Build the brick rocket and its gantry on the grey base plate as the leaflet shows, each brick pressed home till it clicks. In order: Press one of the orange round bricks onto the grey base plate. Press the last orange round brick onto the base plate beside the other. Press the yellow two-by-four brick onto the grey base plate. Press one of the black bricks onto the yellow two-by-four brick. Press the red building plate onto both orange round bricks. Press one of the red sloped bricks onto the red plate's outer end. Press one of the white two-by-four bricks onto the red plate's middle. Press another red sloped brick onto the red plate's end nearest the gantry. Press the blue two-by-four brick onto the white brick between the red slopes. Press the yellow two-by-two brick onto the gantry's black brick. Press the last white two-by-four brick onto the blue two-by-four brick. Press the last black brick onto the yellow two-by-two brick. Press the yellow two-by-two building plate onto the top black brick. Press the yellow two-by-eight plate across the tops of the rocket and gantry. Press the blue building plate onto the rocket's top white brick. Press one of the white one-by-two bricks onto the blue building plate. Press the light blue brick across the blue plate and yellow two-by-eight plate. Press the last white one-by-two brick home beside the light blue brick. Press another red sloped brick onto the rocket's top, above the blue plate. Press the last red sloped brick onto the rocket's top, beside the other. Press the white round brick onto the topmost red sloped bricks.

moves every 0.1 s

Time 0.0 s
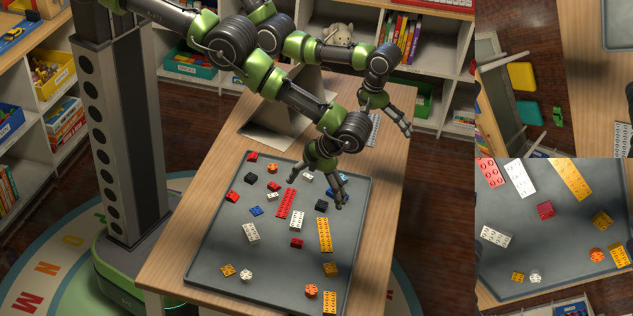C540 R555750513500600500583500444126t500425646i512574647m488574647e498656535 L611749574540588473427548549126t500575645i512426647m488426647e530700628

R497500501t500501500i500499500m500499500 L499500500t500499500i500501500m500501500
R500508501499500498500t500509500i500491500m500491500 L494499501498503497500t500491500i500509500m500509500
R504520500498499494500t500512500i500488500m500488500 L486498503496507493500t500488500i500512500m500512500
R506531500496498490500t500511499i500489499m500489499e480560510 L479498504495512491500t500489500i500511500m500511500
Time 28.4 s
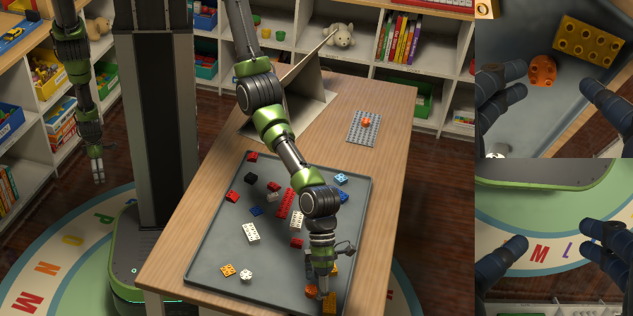C540 R374860643510592463524461411045t500468645i512530647m488530647e375717639 L554786466500600500514500401046t500532646i512469647m488469647e518707559

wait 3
L500501502
L500501503
hold
hold
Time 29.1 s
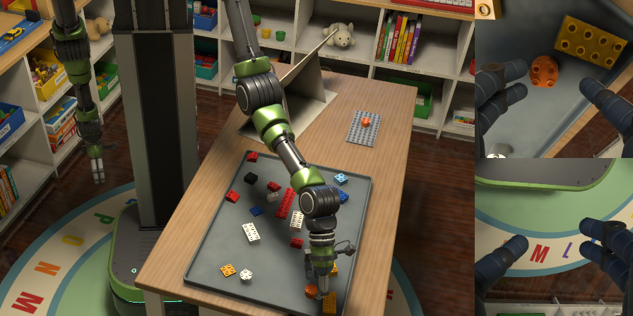C540 R374860643510592463524461411045t500468645i512530647m488530647e375717639 L554786467500600500514500401046t500532646i512469647m488469647e517707560

hold
hold
L497500503
L495500505
L493504506500501500500
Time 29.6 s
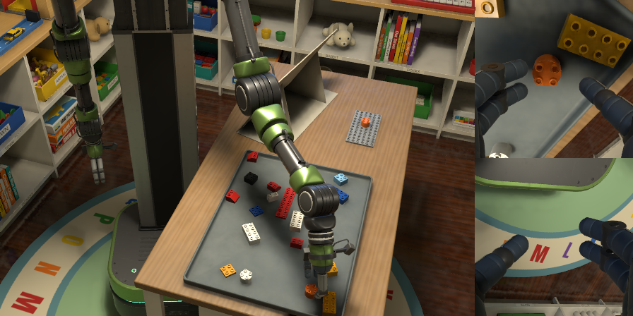C540 R374860643510592463524461411045t500468645i512530647m488530647e375717639 L554786467500600500514500401046t500532646i512469647m488469647e517708561

L494509506
L496515505
L498518503
L499517501
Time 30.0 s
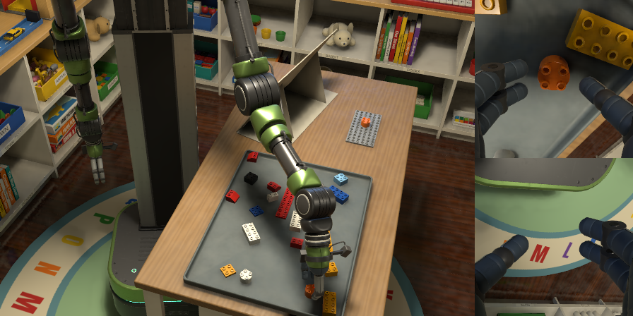C540 R374860643510592463524461411045t500468645i512530647m488530647e375717639 L552790469500600500513500401046t500532646i512469647m488469647e516709561

L499515501t500496500i500504500m500504500
L499511501t500488500i500512500m500512500
Lt500488500i500512500m500512500
L500503500t500488500i500512500m500512500
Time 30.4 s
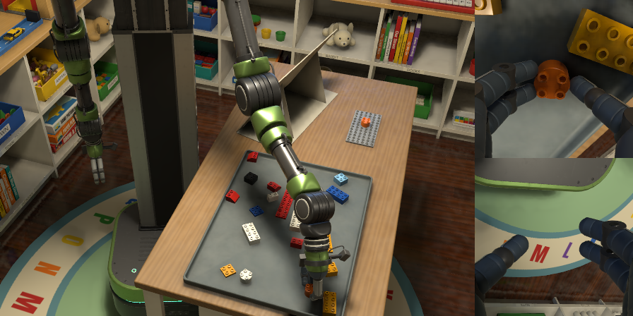C540 R374860643510592463524461411045t500468645i512530647m488530647e375717639 L552793469500600500513500401026t500522646i512479647m488479647e517708560

Lt500493498i500505499m500505499
Lt500484493i500513495m500512495
Lt500474486i500521491m500520491
hold
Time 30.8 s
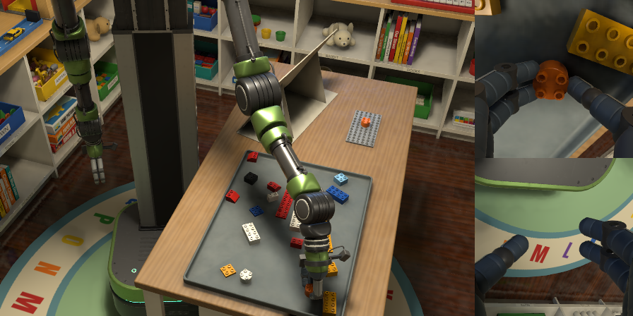C540 R374860643510592463524461411045t500468645i512530647m488530647e375717639 L552794469500600500513500401022t500519644i512479647m488480646e517707560

L500499501t500483493i500516494m500515495
L500490501
L500480501
L500470501
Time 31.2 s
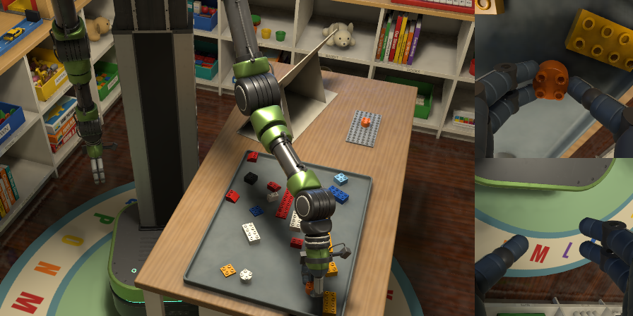C540 R374860643510592463524461411045t500468645i512530647m488530647e375717639 L552790469500600500513500401022t500519644i512479647m488480646e517708561

L499466501
L499473501
hold
hold
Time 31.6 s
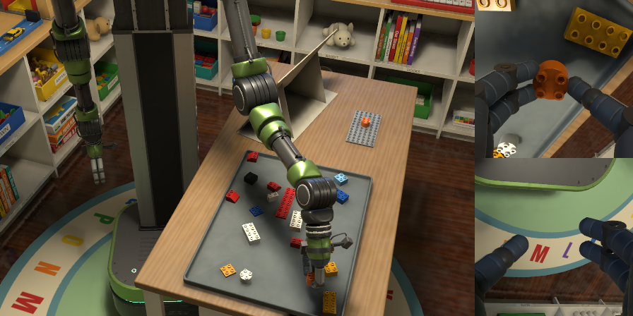C540 R374860643510592463524461411045t500468645i512530647m488530647e375717639 L552782469500600500513500401022t500519644i512479647m488480646e515710564

hold
hold
R500502501 L500499500
R500497501e499493504 L500495501e500494500
R500489501e499485504 L500487501e500486500
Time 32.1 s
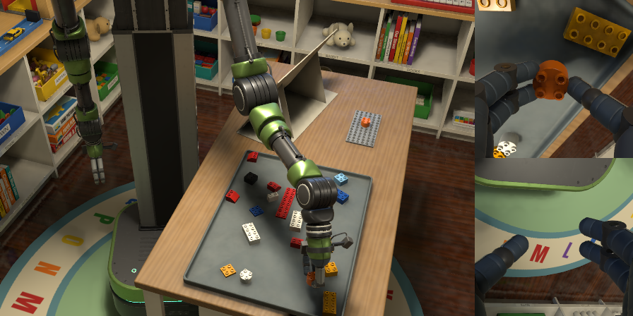C540 R374860643510592463524461411045t500468645i512530647m488530647e375717640 L552781469500600500513500401022t500519644i512479647m488480646e515710564

R499481501e499477504 L500479501e500478500
R499478501e499473503 L500476501e500475500
R499481501e499476503 L499479501e500477500
R500488500e499484503 L499487500e500485500
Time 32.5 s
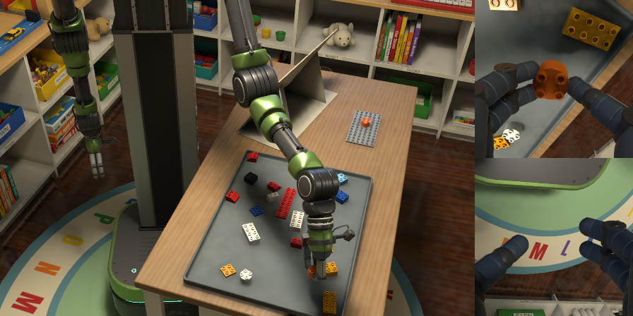C540 R374853643510592463524461411045t500468645i512530647m488530647e375710640 L552774469500600500513500401022t500519644i512479647m488480646e515703564

Re499491504
L500498500
R500502501
hold
Lt500484494i500517493m500515494
